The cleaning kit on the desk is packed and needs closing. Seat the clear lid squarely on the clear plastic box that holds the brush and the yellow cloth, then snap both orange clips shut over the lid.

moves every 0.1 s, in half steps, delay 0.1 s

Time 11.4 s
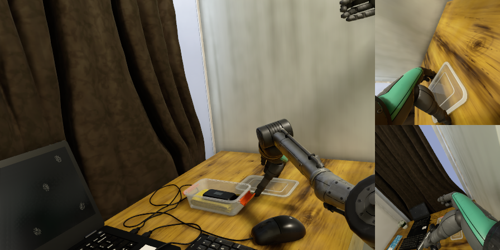C511 R609478442424531442437488576096t515488623i521606624m504606625r487607622l472604602e712537456 L543589452465589529442503419096t513516622i520392623m504393625r488395621l472397603e559556339

hold
L503500499
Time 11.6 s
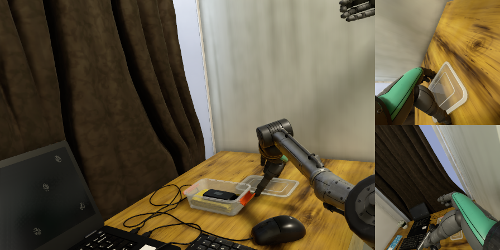C511 R609478442424531442437488576096t515488623i521606624m504606625r487607622l472604602e712537456 L543589452464589528442503419096t513515622i520392623m504393625r488398621l472399604e559555339

hold
L503500499
L501500498
R500500500
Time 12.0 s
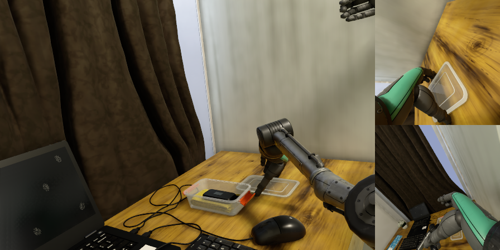C511 R609478442424531442437488576096t515488623i521606624m504606625r487607622l472604602e712537456 L543589452465589528442503419096t513514622i521393623m504393625r488398621l472399604e559555339

L501500498
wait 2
L500488500
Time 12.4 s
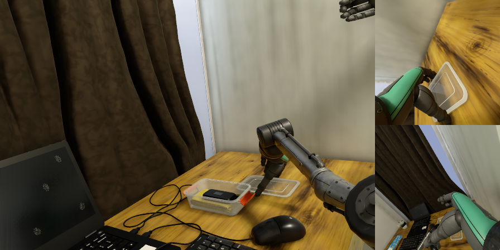C511 R609478442424531442437488576096t515488623i521606624m504606625r487607622l472604602e712537456 L544588452465589528442503419096t513514622i521393623m504393625r488398621l472399604e559555339

L498472499
L494450498
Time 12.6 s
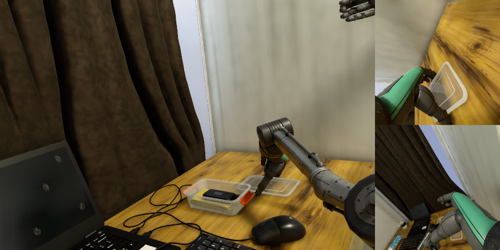C511 R609478442424531442437488576096t515488623i521606624m504606625r487607622l472604602e712537456 L544587452465589528442503419096t515514622i521393623m504393625r488398621l472399604e559555339

L490434493
L479426489500498500500
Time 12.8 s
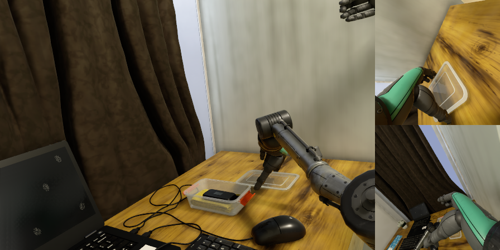C511 R609478442424531442437488576096t515488623i521606624m504606625r487607622l472604602e712537456 L543582451465589528442503419096t515514622i521393623m504393625r488398621l472399604e557554339

L465430485
L443452476500496500500
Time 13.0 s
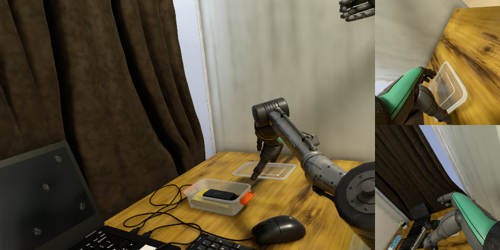C511 R609478442424531442437488576096t515488623i521606624m504606625r487607622l472604602e712537456 L541574450464589528442503418096t515514622i521393623m504393625r488398621l472399604e555551338

L423474465500496500500e494486484
L412494461500494500500
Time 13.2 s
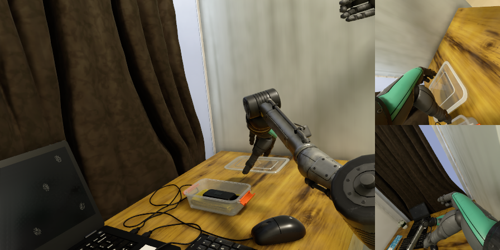C511 R609478442424531442437488576096t515488623i521606624m504606625r487607622l472604602e712537456 L534570447464589528443503418096t515514622i521393623m504393625r488398621l472399604e553548338

L409500459
L411502460497496501500
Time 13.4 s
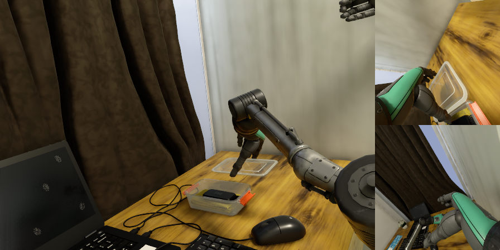C511 R609478442424531442437488576096t515488623i521606624m504606625r487607622l472604602e712537456 L525570443464589527445503417096t515514622i521393623m504393625r488398621l472399604e553548336

L416502462497496501500
L433502469
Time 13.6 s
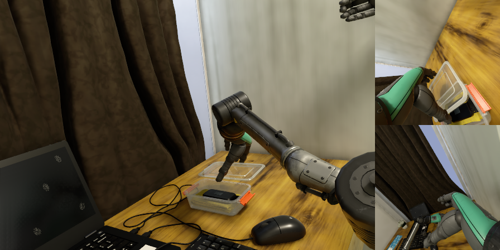C511 R609478442424531442437488576096t515488623i521606624m504606625r487607622l472604602e712537456 L516570439464589527445503416096t515514622i521393623m504393625r488398621l472399604e553547335

L453502478
L474500489499498502500
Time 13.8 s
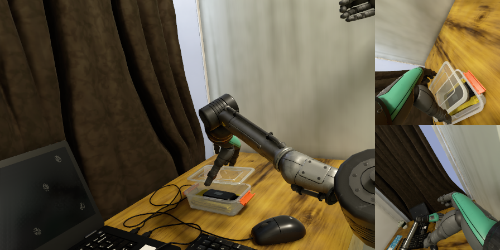C511 R609478442424531442437488576096t515488623i521606624m504606625r487607622l472604602e712537456 L511570437464589526446503416096t515514622i521393623m504393625r488398621l472399604e552545334

hold
hold
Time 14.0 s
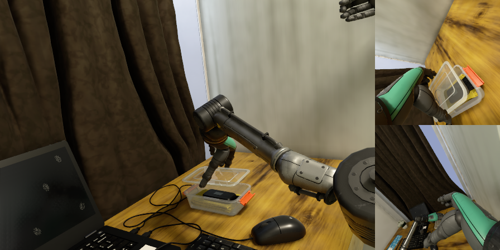C511 R609478442424531442437488576096t515488623i521606624m504606625r487607622l472604602e712537456 L508570435463589526447502416096t515514622i521393623m504393625r488398621l472399604e552545335

hold
hold
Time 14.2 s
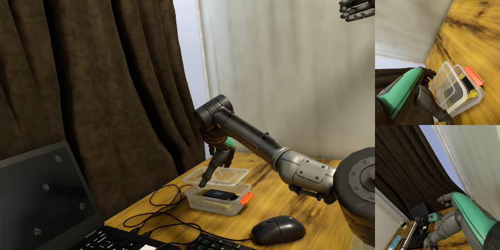C511 R609478442424531442437488576096t515488623i521606624m504606625r487607622l472604602e712537456 L508570435463589526447502415096t515514622i521393623m504393625r488398621l472399604e552545335

L502514494501500503500
L502528490500502504500
L503534488
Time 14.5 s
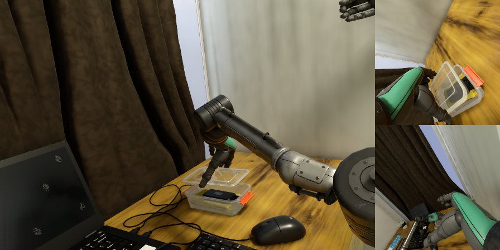C511 R609478442424531442437488576096t515488623i521606624m504606625r487607622l472604602e712537456 L508571435462589526447502415096t515514622i521393623m504393625r488398621l472399604e552545334

L501528492501502503500
L501522498t499497501
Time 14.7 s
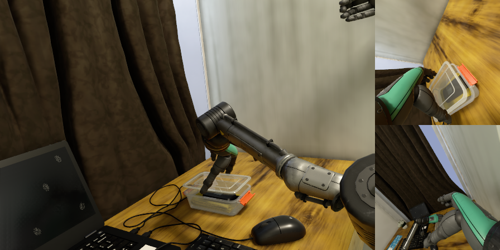C511 R609478442424531442437488576096t515488623i521606624m504606625r487607622l472604602e712537456 L508574434461588526446501416096t515514622i521393623m504393625r488398621l472399604e553547333

L500516500
L498508504
